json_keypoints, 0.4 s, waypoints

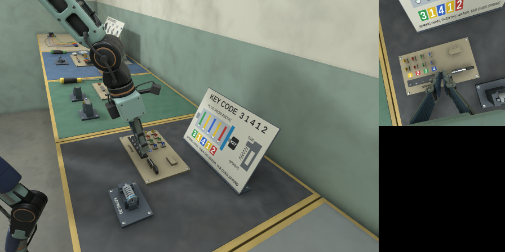R 611 21 48, 24 13 -96, 49 -87 1, 8. Camera 698 -536 437, 7 87 -49, 100 -3 9
{"arm": {"points": [581.3, 5.8, 163.5, 603.7, 32.9, 47.9, 617.4, 8.7, 48.2]}}

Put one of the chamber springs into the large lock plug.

{"arm": {"points": [581.1, 6.2, 150.7, 603.0, 34.1, 35.2, 617.6, 8.3, 35.5]}}
